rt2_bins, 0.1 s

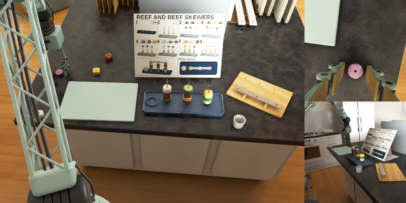R 786 308 27, 0 0 -100, -3 100 0, 57. Camera -220 -251 1018, 65 6 -76, 9 -100 -1

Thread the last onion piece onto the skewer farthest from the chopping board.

0 128 128 128 128 128 128 204
